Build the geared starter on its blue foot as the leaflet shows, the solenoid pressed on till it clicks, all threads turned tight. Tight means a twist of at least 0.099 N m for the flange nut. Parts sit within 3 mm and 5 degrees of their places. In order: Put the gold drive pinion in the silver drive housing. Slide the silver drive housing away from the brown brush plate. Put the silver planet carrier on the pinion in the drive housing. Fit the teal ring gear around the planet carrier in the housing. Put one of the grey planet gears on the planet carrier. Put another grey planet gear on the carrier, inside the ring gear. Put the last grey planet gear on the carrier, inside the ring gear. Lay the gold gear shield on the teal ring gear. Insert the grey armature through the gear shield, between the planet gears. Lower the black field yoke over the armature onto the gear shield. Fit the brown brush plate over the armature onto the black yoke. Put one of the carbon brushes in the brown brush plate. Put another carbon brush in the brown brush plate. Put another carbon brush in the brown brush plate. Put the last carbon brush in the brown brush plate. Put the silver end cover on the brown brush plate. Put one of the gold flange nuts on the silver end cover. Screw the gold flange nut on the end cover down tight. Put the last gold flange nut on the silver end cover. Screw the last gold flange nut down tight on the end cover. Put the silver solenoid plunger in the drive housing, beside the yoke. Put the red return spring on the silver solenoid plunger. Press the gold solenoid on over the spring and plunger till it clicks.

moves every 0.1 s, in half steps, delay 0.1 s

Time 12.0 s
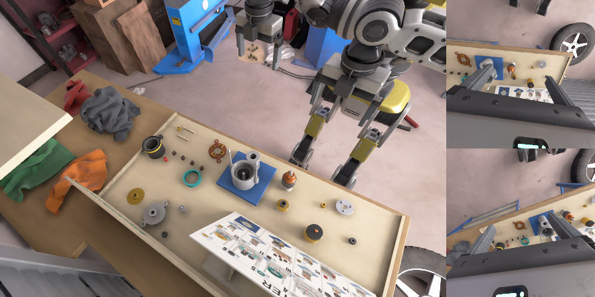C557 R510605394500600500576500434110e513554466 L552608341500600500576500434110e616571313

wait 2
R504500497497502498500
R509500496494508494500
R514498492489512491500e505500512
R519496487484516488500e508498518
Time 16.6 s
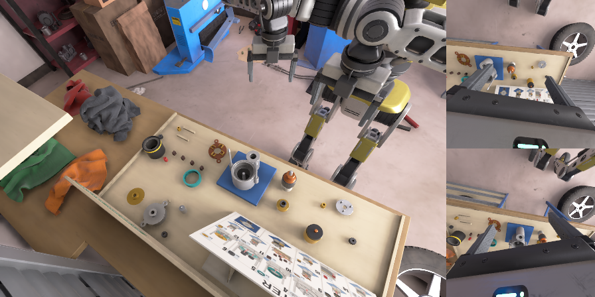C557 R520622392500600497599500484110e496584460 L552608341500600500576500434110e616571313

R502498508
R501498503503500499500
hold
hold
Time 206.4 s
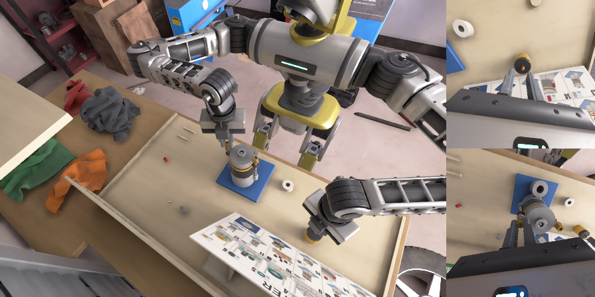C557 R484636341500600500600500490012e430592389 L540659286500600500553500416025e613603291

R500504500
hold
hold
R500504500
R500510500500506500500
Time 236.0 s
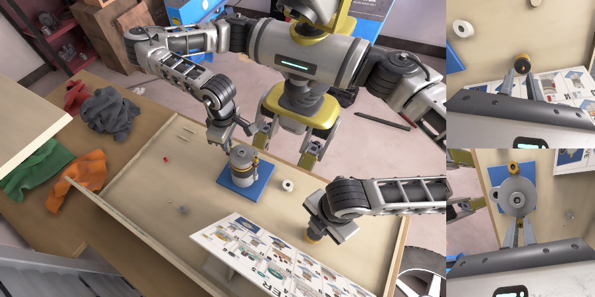C557 R484639341500600500459500409012e431583391 L540659286500600500553500416025e613603291

R500500500500500500510
hold
hold
hold
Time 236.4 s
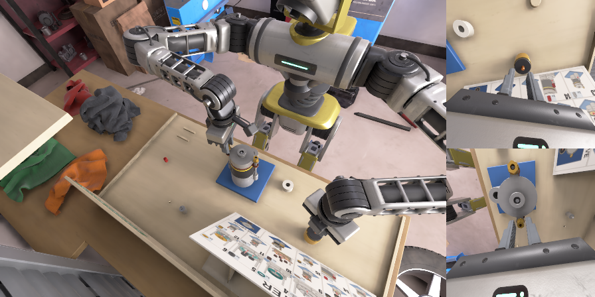C557 R484639341500600500459500409022e431583391 L540659286500600500553500415025e613603291

R500500500500492500500
R500500500500458500500
R500500500500420500500e498508499
R500500500500402500500
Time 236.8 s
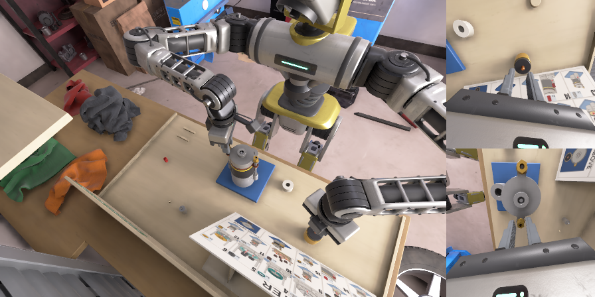C557 R484639341500600500489500401022e431584391 L540659286500600500553500416025e613603291

R500500500500400500500
R500500500500400500500
R500500500500398500500e498510499
R500500500500398500500
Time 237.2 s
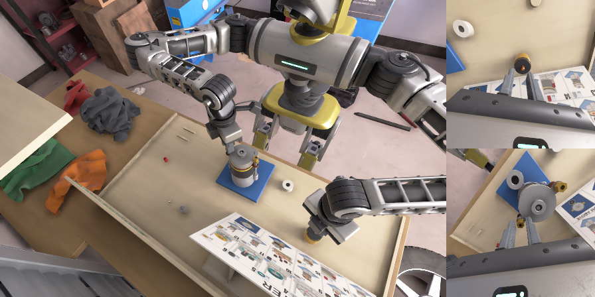C557 R484639341500600500552500415022e430586390 L540659286500600500553500416025e613603291

R500500500500400500500
R500500500500400500500
R500500500500398500500e498508499
R500500500500398500500
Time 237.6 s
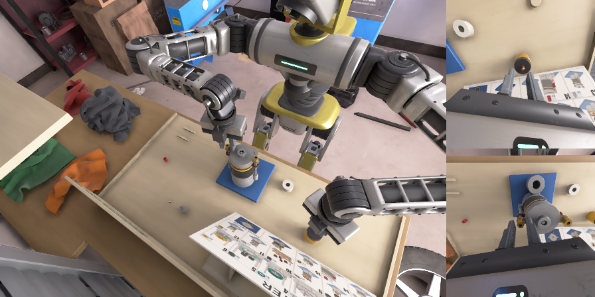C557 R483638341500600500599500484022e430589390 L540659286500600500553500416025e613603291

R500502500500400500500
R500502500500400500500
R500500500499400502500e501504498
R500500500499400502500
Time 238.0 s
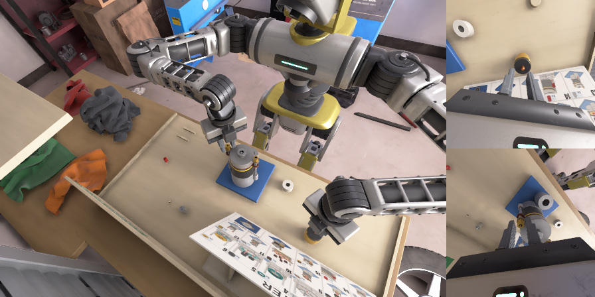C557 R483639341500600500588500548022e430591389 L540659286500600500553500416025e613603291

R500498500500398500500
R500500500500398500500
R500500500500400500500
R500500500500400500500e501504498
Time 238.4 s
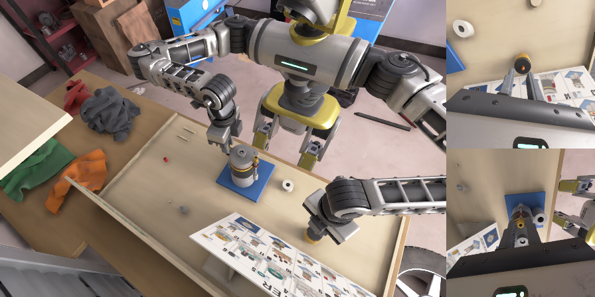C557 R483639341500600500530500595022e430593389 L540659286500600500553500415025e613603291

R501500498500400500500
R500500500500400500500
R500500500500406500500
R500500500500440500500
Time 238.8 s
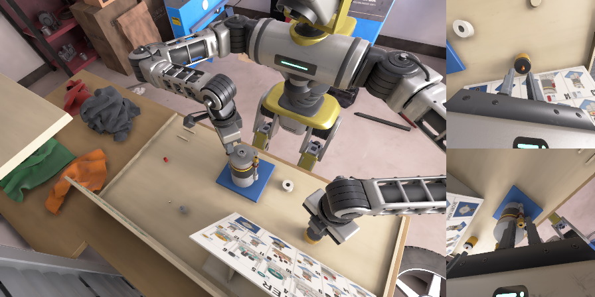C557 R484639341500600500449500586022e430596388 L540659286500600500553500416025e613603291

R500500500
hold
hold
R500500500500500500478
hold
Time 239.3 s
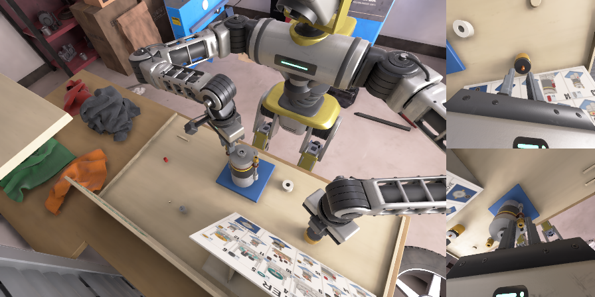C557 R484639341500600500442500581022e430596388 L540659286500600500553500416025e613603291

hold
hold
R500500500500522500500
R500500500500562500500e498490503
